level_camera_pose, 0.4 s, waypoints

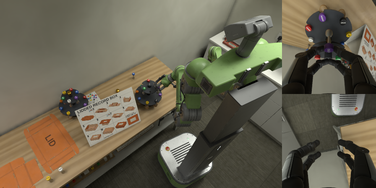R 594 1176 1137, 0 100 0, -90 0 -44, 46, tips 18 -31 146, 18 31 147, -18 31 147, -18 -31 147. L 163 1105 941, -55 81 20, -35 0 -94, 16, tips 19 15 146, 18 -17 146, -18 -6 141, -18 4 141. Base. Camera 1324, 3 79 61, 100 -4 0
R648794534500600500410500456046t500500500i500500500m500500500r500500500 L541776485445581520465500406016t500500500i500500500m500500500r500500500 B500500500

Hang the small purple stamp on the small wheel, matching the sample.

L536778487445581520465500406002t499471484i502541475m500527482r500473482
